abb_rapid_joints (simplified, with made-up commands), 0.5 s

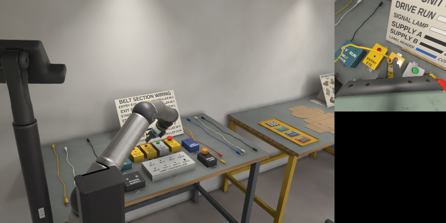R joints 63 53 13 67 31 64 -105, 520 -466 103, 50 35 -79, 58 -82 0, 13. Torso joints 515. Base. Camera -748 166 882, 79 -47 -39, -50 -87 3
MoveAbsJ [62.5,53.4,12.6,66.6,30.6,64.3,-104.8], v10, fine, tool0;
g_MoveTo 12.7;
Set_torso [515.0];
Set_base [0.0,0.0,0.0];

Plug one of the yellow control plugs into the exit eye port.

MoveAbsJ [63.6,54.5,12.7,66.5,31.0,63.8,-105.8], v30, fine, tool0;
g_MoveTo 0.0;
Set_base [0.0,-0.1,0.0];
